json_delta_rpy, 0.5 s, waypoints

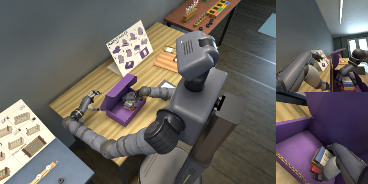R 444 -92 18, 1 1 -100, 99 13 1, 76, tips 15 2 125, 20 93 126, 3 93 126, -13 93 121, -27 92 108. L 552 75 184, -34 -79 -51, -40 62 -68, 84, tips 13 2 124, 24 -97 125, 6 -96 125, -10 -40 66, -21 -39 60. Base. Camera -32 545 1161, 34 -53 -78, -85 -53 0

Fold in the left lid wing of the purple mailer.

{"right": {"position": {"x": -1.4, "y": -1.2, "z": -6.9}, "rotation": {"roll": -0.1, "pitch": 0.3, "yaw": -0.1}, "grip": 0.64, "thumb": {"thumb_x": 1.8, "thumb_y": 32.4, "thumb_z": -2.1}, "index": {"index_x": -0.4, "index_y": -15.8, "index_z": 0.6}, "middle": {"middle_x": 0.0, "middle_y": -8.7, "middle_z": 0.0}, "ring": {"ring_x": 0.4, "ring_y": -5.6, "ring_z": 0.3}}, "left": {"position": {"x": -22.6, "y": -34.6, "z": -14.3}, "rotation": {"roll": 0.8, "pitch": 26.4, "yaw": -0.8}, "grip": 0.88, "thumb": {"thumb_x": 3.7, "thumb_y": 0.7, "thumb_z": -0.1}, "index": {"index_x": -0.3, "index_y": 0.6, "index_z": 0.0}, "middle": {"middle_x": 0.0, "middle_y": -0.5, "middle_z": -0.1}, "ring": {"ring_x": -0.1, "ring_y": -0.5, "ring_z": 0.2}, "little": {"little_x": 0.3, "little_y": -0.1, "little_z": -0.1}}}
